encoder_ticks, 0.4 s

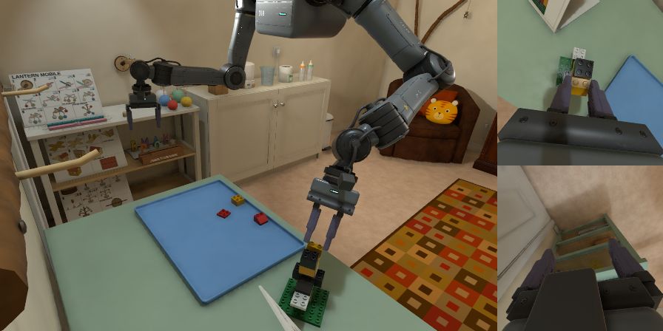R joints 10 -1 1 92 8 -99 82, 497 -247 943, 5 5 -100, -100 2 -5, 94. L joints -41 34 33 106 -38 -37 -101, 300 580 929, 47 23 -85, 62 -78 13, 30. Torso joints 594. Base. Camera 670 964 1357, -42 -79 -45, -89 45 2
2157,2032,2064,3098,2139,921,2981,94,1581,2430,2419,3251,1619,1626,894,30,594,0,0,2048

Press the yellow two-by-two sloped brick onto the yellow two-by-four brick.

2158,2032,2064,3097,2139,921,2981,94,1634,2463,2397,3229,1533,1556,948,17,594,0,0,2048
